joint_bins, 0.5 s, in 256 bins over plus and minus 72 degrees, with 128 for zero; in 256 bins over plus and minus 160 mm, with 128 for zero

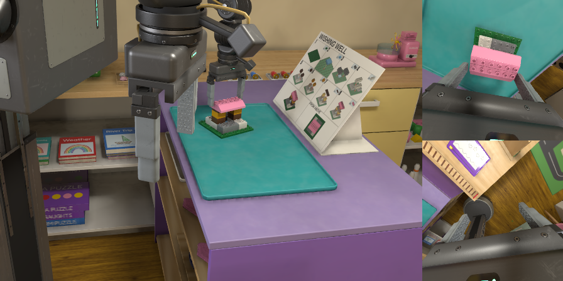R joints 145 45 -133 114 -76 33 149, 451 -367 1191, 0 0 -100, 0 -100 0, 110. L joints 96 88 -122 111 -66 -9 -109, 309 567 878, 0 0 -100, -64 -77 0, 104. Torso joints 790. Base. Camera 610 -820 1437, -21 87 -45, 96 26 5

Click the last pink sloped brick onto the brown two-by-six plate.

128 128 128 128 128 128 128 255 134 129 137 135 113 131 135 240 128 128 128 128
